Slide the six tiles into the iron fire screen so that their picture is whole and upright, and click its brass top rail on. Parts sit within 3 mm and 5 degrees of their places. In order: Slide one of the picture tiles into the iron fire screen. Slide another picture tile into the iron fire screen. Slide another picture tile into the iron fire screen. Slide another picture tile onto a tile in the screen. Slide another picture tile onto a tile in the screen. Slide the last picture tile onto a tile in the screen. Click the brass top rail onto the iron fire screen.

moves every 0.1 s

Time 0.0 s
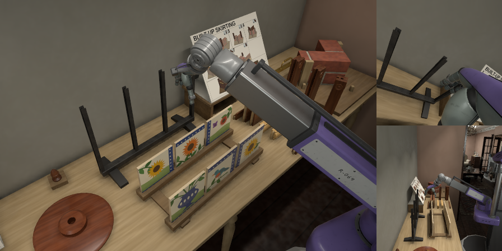C542 R496639445500600500460500591093t515490622i521603619m504605623r487605619l472601598e531600411

R501499500
hold
Ri501500500r500493502l500498501
Ri502500500m501500500r500464501l501481507
Rm502500500r501442485l504457503
Ri502500500m502500500r503438464l509439482
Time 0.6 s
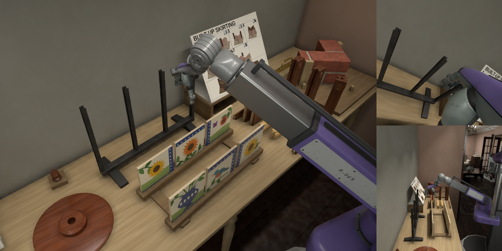C542 R496639445500600500460500591093t515490622i523603619m505605623r487572621l473583605e531600411

Rr504460461l509450468
Rr503483471l507473470
Rr501495487l503492483
Rr500498494
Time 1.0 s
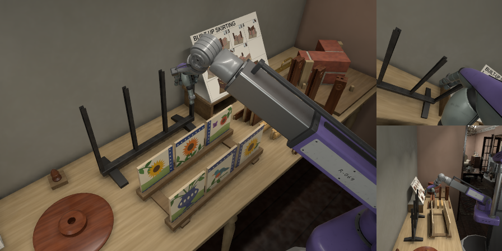C542 R496639445500600500460500591093t515490622i524603619m506605623r491532581l481533574e531600411

R501503498t500504500i500497501m500496500r500499497l501499497
R499508496500499500500t500507500i500494502m500493500
R496518493500498500500t500510500i500491503m500490500l501500499
R493527490500498499500t500511500i500492502m500489500
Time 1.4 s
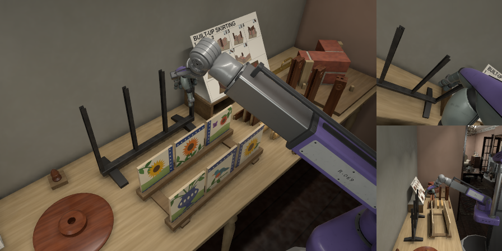C542 R495642443500600500459500591087t515497622i524598621m506599623r491531578l481532571e530603410

R492533488501497499500t500511500i500491502m500489500
R492534487501497499500t500512500i500491501m500489500
R492532488500497500500t500510500i500489501m500489500
R494526490500498500500t500507500i500489500m500488500
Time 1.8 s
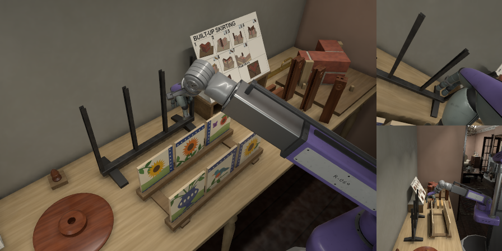C542 R491656439502600501455500589061t515510622i524586623m506585623r491531578l481532571e528615406

R496518493t500506500i500489500m500488500
R498512495500499500500t500505500i500489500m500495500
R499506497t500505500i500495500m500495500
Rt500506500i500496500
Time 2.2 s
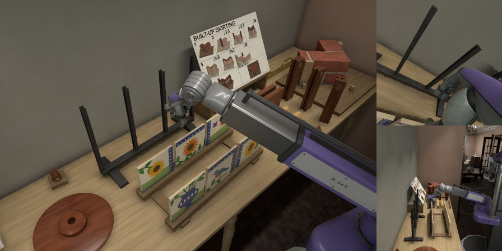C542 R490662436502600501454500589042t515517622i524574623m506575623r491531578l481532571e527620404

Rt500500499i499497499m500496499
Rt501516495i499488498m500489496r500499497l501500497
Rt500498500i500499500m500499500r500500499l501500500
Rt500500501i500503501m500502501
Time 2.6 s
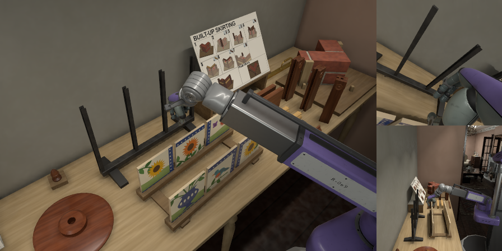C542 R490662436502600501454500589025t516527620i523566622m506567621r491531577l482532569e527620404

Rt500502501i500502501m500501501
R502498500t500501501i500503501m500503501r500500501
Ri500501500
hold
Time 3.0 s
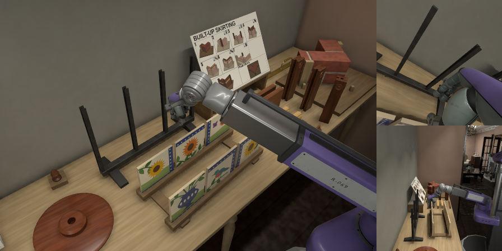C542 R490662436502600501454500589033t515524622i523572623m506572623r491531578l482532570e527620404

hold
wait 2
R501497500
R501494500e500495501
R501488500e499489499
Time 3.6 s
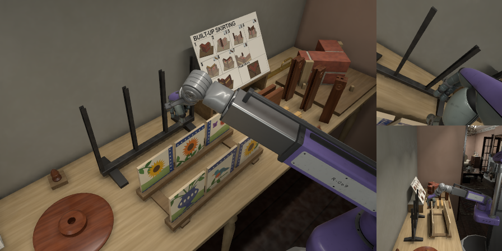C542 R490661436502600501454500589034t515523622i523572623m506572623r491531578l482532570e527619404

R501483500e499484499
R501478500e499479500
R502474500e500476500
R502473500e499475500
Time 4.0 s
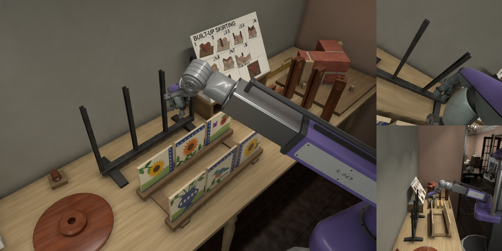C542 R490652436502600501454500589034t515523622i523572623m506572623r491531578l482532570e527611404

R501475500e499476500
R501475500e499476500
R501474500e499475500
R501473500e499474499
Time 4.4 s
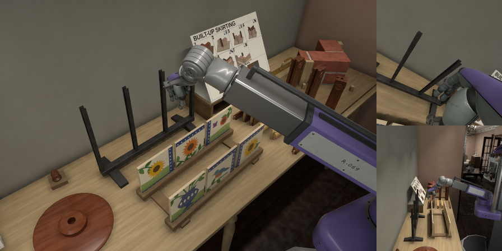C542 R490642436502600501454500589034t515523622i523572623m506572623r491531578l482532570e527601404

R501474500e499475500
R501474500e499475500
R502473500e500474499
R502474500e500475500
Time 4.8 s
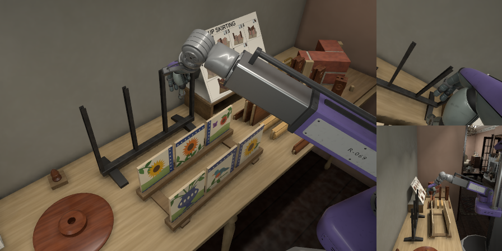C542 R490631436502600501454500589034t515523622i523572623m506572623r491531578l482532570e527591404

R501475500e499476499
R501477500e499478500
R501476500e499477499
R502476500e499477499
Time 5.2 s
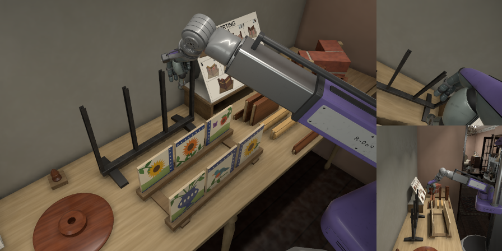C542 R490622437502600501454500589034t515523622i523572623m506572623r491531578l482532570e527582404

R501475500e499476499
R501476500e499477499
R501478500e499479499
R502481499e500482499
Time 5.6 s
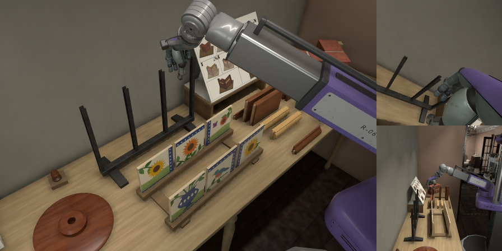C542 R490614436502600501454500589034t515523622i523572623m506572623r491531578l482532570e527573404

R502480499e500481499
R501479500e499480500
R501481500e498481499
R501487500e500486499
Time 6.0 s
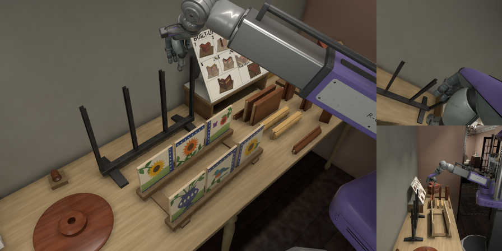C542 R490606436502600501454500589034t515523622i523572623m506572623r491531578l482532570e527565404

R502493500
hold
R501498500
hold
hold
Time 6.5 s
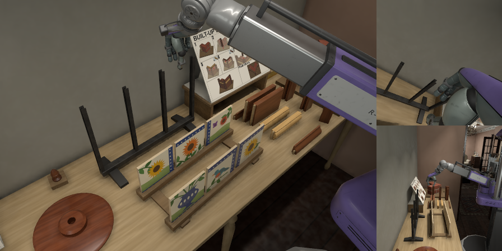C542 R490605436502600501454500589034t515523622i523572623m506572623r491531578l482532570e527564404

R501499500
R500505498500499500500
R498513495
R494524490500498499500
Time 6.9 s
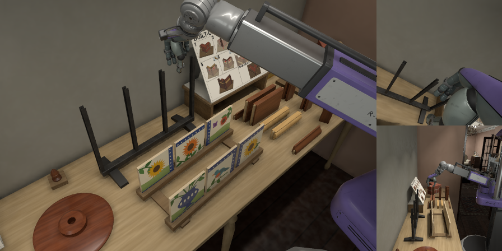C542 R489609435502600501453500588034t515523622i523572623m506572623r491531578l482532570e527566403

R491534486501497499500
R488544483501496499500
R487550481501495499500
R486553479501495499500
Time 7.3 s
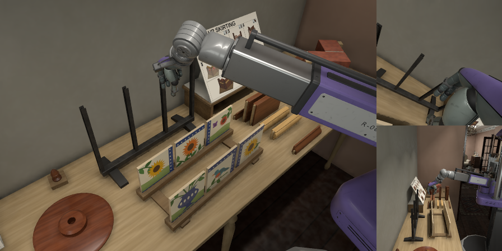C542 R484627428504600503448500585034t515523622i523572623m506572623r491531578l482532570e523580398

R486553479501495499500
R485553479500495499500
R486553480500496499500
R486552480501496500500
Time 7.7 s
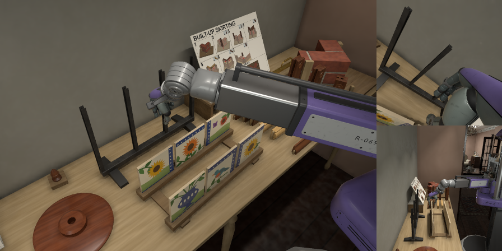C542 R478649420506600504443500582034t515523622i523572623m506572623r491531578l482532570e519598391

R487551480501496500500
R488546482500495500500
R489540485500496499500
R492533488
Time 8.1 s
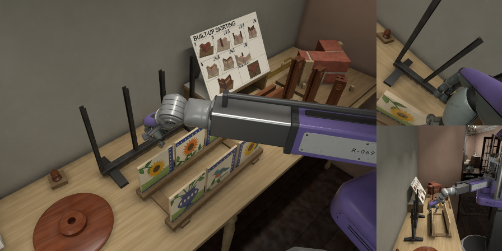C542 R472668413507600505438500579034t515523622i523572623m506572623r491531578l482532570e515615386

R494526491500498500500
R498518495
R500511498
R501505500
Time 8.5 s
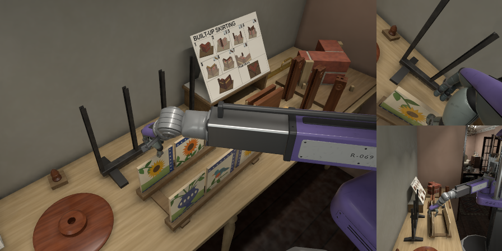C542 R471675411507600505437500578034t515523622i523572623m506572623r491531578l482532570e513622384

R501501500
hold
hold
R501504500t500504500i500496500m500496500
R501510501t500506500i500495500m500494500
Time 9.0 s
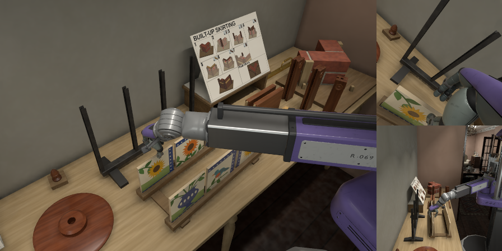C542 R471676411507600505437500578031t515525622i523570623m506571623r491531578l482532570e513623384

R500517501501500500500i500495500
R500521501t500505500i500494500m500494500
R501521500t500505500i500495500m500494500
R501518500t499505500i500494500m500494500
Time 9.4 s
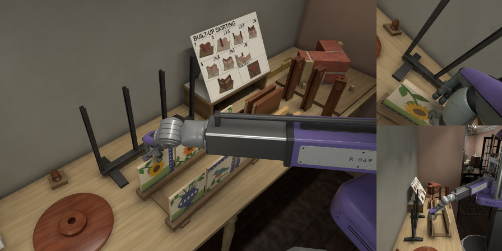C542 R471685412507600506437500578017t516531622i524563623m506563623r491531578l482532570e513630384

R501513500t499505500i500495499m500494500
R501508500t500505500i500495499m500494500
Rt500505500i500496499m500494500
Rt500503500i500499500m500494500
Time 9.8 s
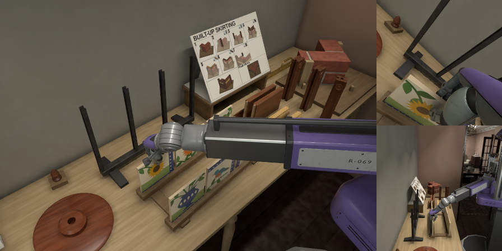C542 R471688412507600506437500578007t515535623i524558622m506558624r491531578l482532570e512633384

Rt500500499i500499500m500500499
hold
Ri500497499
Ri500496499
R501499500
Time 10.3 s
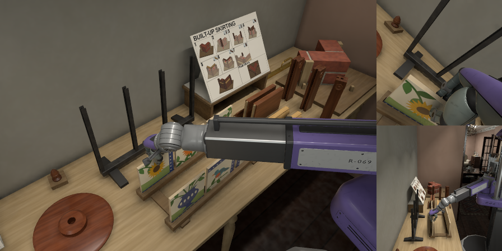C542 R471688412507600506437500578008t515534622i524556621m506558623r491531578l482532570e513633384

Rt501506498i499500500m500497499r500500499
Rt502517494i499496499m500492497r500499497l501500497
Rt504526488i498490497m499488494r500499496l502499496
Rt504527487i498488496m499486493r500499496
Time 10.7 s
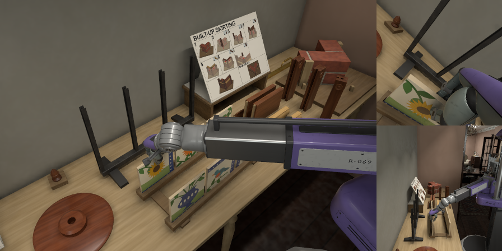C542 R471688412507600506437500578004t515537621i524555621m506557623r491530576l482532568e513633384

Rt504527487i497487495m499485493r500499496l502500496
Rr500499496l501499496
Rr500499496l501499496
Rr500499496l501499496
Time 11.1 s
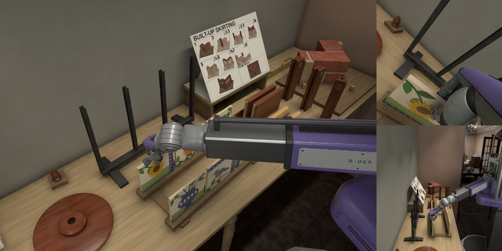C542 R471688412507600506437500578004t515537622i523555621m508556623r492529572l483530563e513633384

Rl501499501
hold
hold
Rl501500502
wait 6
R501492500
R501483500
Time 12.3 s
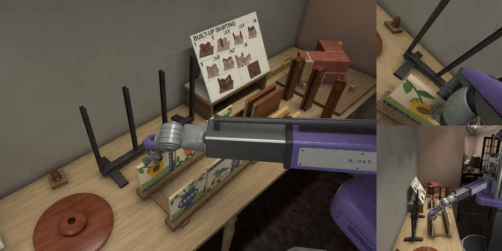C542 R471687412507600506437500578004t515537622i523555621m508556623r492529571l484529563e513633384

R501469500
R500456500
R496446502499500501500
R491442506499499502500
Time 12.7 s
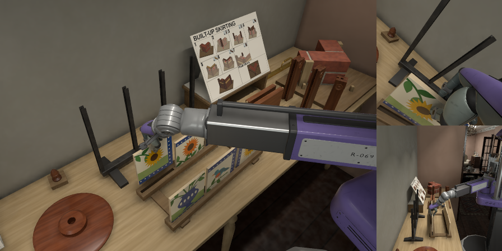C542 R470670412506600505437500578004t515537622i523555621m508556623r492529571l484529563e512620384

R487443513498499502500
R485446521498499503500
R493449530
R503452536499499502500
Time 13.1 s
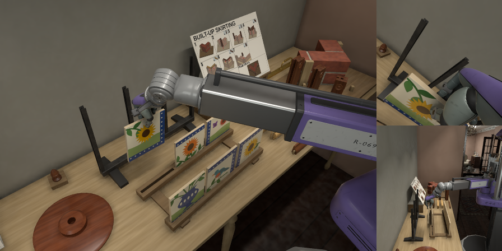C542 R465649421503600503436500577004t515537622i523555621m508556623r492529571l484529563e509602392

R514455539
R519457540500499500500
R521458540
R521459541501499500500
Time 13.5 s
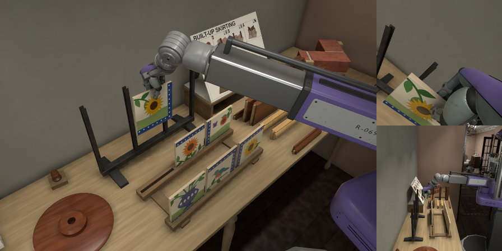C542 R472633437503600502435500576003t515537622i523555621m508556623r492529571l484529563e514588406

R519458542
R518458542500499500500
R517457541
R518457540
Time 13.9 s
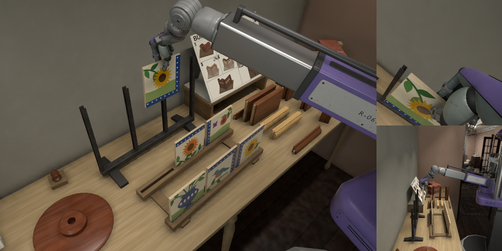C542 R479617454503600502434500575003t515537622i523555621m508556623r492529571l484529563e520574421

R519456540500499500500
R519456540
R518460542
R517465544500499500500
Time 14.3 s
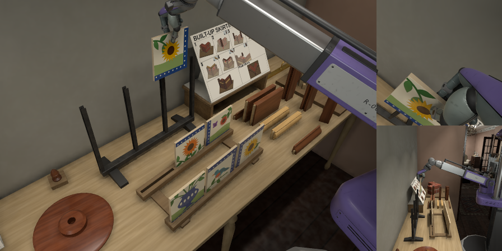C542 R485601471503600502433500574003t515537622i523555621m508556623r492529571l484529563e525560436

R515474543500499501500
R512483541500499502500
R509492535500499502500
R507498528
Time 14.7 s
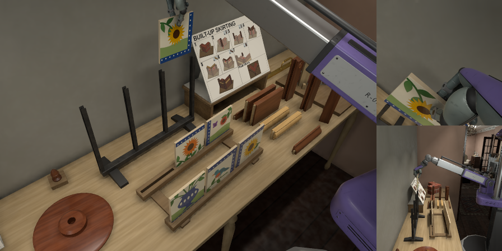C542 R489596486501600502432500573003t515537622i523555621m508556623r492529571l484529563e528554451

R505503516
R504505508500500501500
R502504502
R501502500
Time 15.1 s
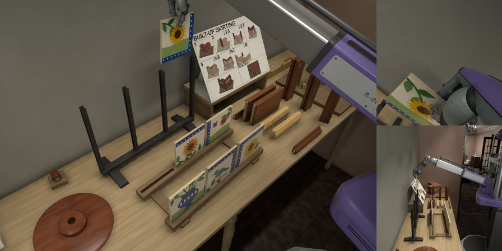C542 R490599490501600501432499573003t515537622i523555621m508556623r492529571l484529563e530556456

R501501499
R502500499
R502499499
hold
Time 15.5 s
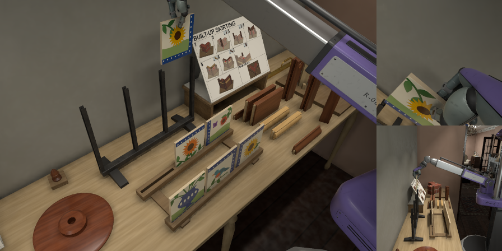C542 R490600490501600501432499573003t515537622i523555621m508556623r492529571l484529563e530557455

hold
hold
hold
hold
hold
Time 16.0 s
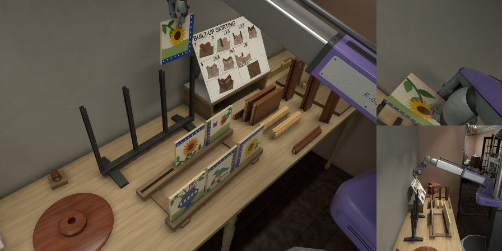C542 R490600490501600501432499573003t515537622i523555621m508556623r492529571l484529563e530557455

R502497499
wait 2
R502499499
R502501500500501499500
R502503500500502499500
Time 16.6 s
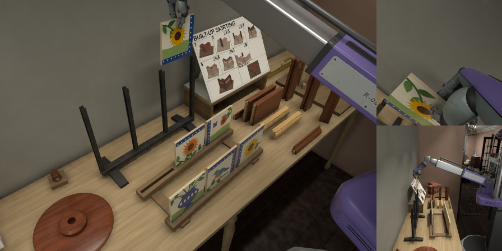C542 R490600490501600501432500574003t515537622i523555621m508556623r492529571l484529563e529558455

R502503500500502499500
R502503499500502499500
R501503499
R501503499
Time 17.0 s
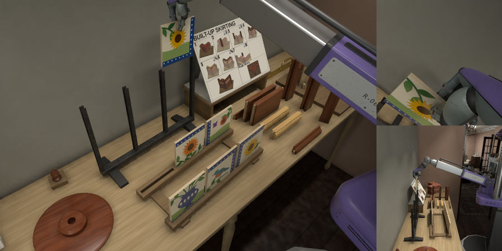C542 R490603490503600501434501575003t515537622i523555621m508556623r492529571l484529563e528560455

R502504500
R503503501
R504503501
R503503500500500499500
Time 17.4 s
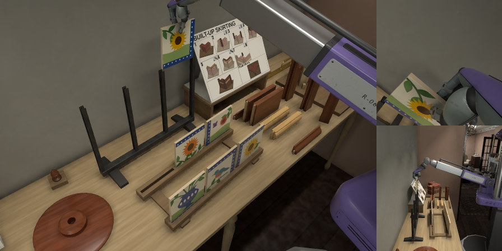C542 R490605490503600501434501575003t515537622i523555621m508556623r492529571l484529563e529562455

R501503499501500499500
R500503498501500499500
R499503497501500499500
R499502497501500499500
